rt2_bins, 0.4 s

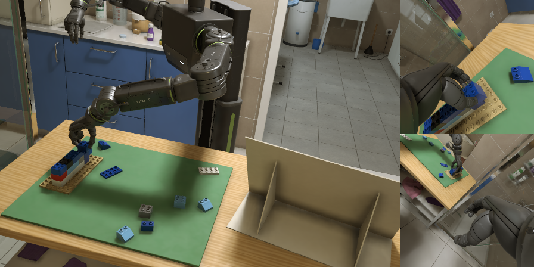R 439 -242 266, 0 0 -100, 61 79 0, 53, tips 13 6 104, 20 72 106, 6 72 105, -8 34 55, -18 33 50. L 566 240 72, 1 -1 -100, -68 73 -1, 26, tips 12 -17 104, 20 -55 105, 5 -55 106, -9 -35 47, -18 -35 43. Base. Camera 863 1365 742, -48 -74 -47, -86 50 9

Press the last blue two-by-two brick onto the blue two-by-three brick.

0 128 128 128 128 128 128 87 128 128 128 128 128 128 128 128 128 128 128 128 128 128 128 128 127 139 128 128 126 155 127 151 134 129 117 131 128 116 132 128 128 128 128 128 128 128 128 128
